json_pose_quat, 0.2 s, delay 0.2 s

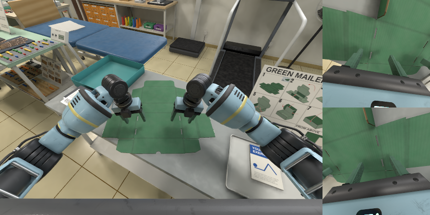R 529 -93 60, 1 19 -98, -2 -98 -19, 75. L 527 122 60, 2 -19 -98, 0 -98 19, 74. Base. Head 0 49. Camera 170 0 555, 66 0 -75, 0 -100 0
{"right": {"position": [0.529, -0.093, 0.060], "rotation": [0.095, -0.995, 0.009, -0.006], "gripper": 0.075}, "left": {"position": [0.527, 0.122, 0.060], "rotation": [0.098, 0.995, 0.003, 0.010], "gripper": 0.074}, "base": [0.000, 0.000, 0.000], "head": [0.002, 0.852]}

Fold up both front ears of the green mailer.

{"right": {"position": [0.445, -0.143, 0.032], "rotation": [0.052, -0.999, 0.006, -0.002], "gripper": 0.080}, "left": {"position": [0.444, 0.172, 0.031], "rotation": [0.053, 0.999, 0.003, 0.006], "gripper": 0.080}, "head": [-0.001, 0.851]}
